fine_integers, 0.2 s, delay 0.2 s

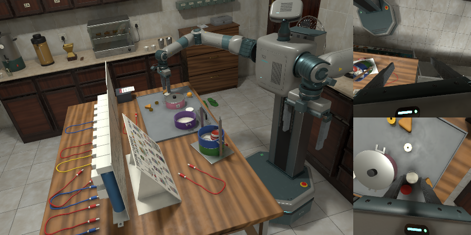R 509 -611 77, -1 0 -100, 1 -100 0, 62. L 506 500 306, 0 0 -100, 0 100 0, 128. Base. Camera 1219 963 915, -37 -76 -53, -86 49 -11
50927,-61125,7706,31411,117,-85,6184,50598,50038,30596,10,-31400,4,12800,0,0,0

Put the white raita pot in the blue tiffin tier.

50921,-61181,3319,31440,-20,30,6184,50607,50029,30595,10,-31409,9,12800,7,-20,3
